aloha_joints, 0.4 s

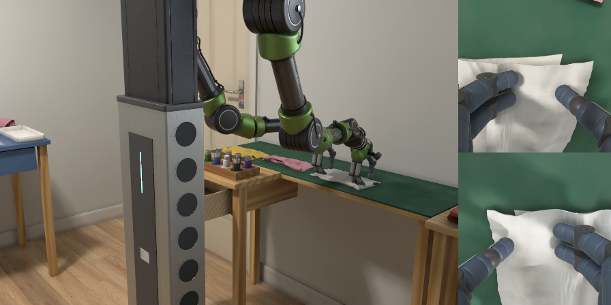R joints -16 21 68 -23 -37 -151, 699 -86 804, 26 0 -96, -96 3 -26, 38, tips 0 -29 146, 12 26 146, -12 27 146. L joints -14 20 69 -22 -36 -152, 699 97 803, 26 0 -96, 96 3 26, 37, tips 0 29 146, 12 -24 146, -12 -25 146. Torso joints 644. Base. Camera -799 -1122 1337, 62 75 -24, 77 -63 0
[-0.250, 0.350, 1.199, -0.383, -0.636, -2.655, 0.29, 0.000, 0.029, 0.146, 0.012, -0.024, 0.146, -0.012, -0.025, 0.146, -0.272, 0.359, 1.186, -0.406, -0.640, -2.629, 0.31, 0.000, -0.029, 0.146, 0.012, 0.026, 0.146, -0.012, 0.027, 0.146, 0.644, 0.000, 0.000, 0.000]

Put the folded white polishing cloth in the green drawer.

[-0.255, 0.309, 1.243, -0.386, -0.646, -2.652, 0.36, 0.000, 0.029, 0.146, 0.012, -0.036, 0.148, -0.012, -0.031, 0.147, -0.276, 0.331, 1.216, -0.409, -0.645, -2.624, 0.34, 0.000, -0.029, 0.145, 0.012, 0.032, 0.148, -0.012, 0.029, 0.147, 0.643, 0.000, 0.000, 0.000]
